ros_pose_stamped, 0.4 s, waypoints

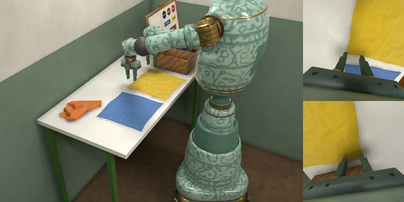R 509 -116 65, -1 0 -100, 100 -6 -1, 37. L 526 101 68, 0 -1 -100, -100 3 0, 37. Base. Camera -387 1530 1075, 39 -72 -57, -88 -48 0
right_pose: {position: {x: 0.5087, y: -0.1163, z: 0.0651}, orientation: {x: -0.728, y: -0.685, z: 0.003, w: 0.005}}
right_gripper: {position: 0.0371}
left_pose: {position: {x: 0.5257, y: 0.1007, z: 0.0679}, orientation: {x: 0.697, y: -0.717, z: 0.001, w: 0.004}}
left_gripper: {position: 0.0368}
base: {forward: 0.0000, left: 0.0000, turn_left: 0.000}

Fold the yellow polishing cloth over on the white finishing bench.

right_pose: {position: {x: 0.5094, y: -0.1214, z: 0.0140}, orientation: {x: -0.723, y: -0.691, z: 0.001, w: 0.001}}
left_pose: {position: {x: 0.5216, y: 0.0992, z: 0.0158}, orientation: {x: 0.700, y: -0.714, z: 0.002, w: -0.002}}
base: {forward: -0.0002, left: 0.0002, turn_left: 0.001}
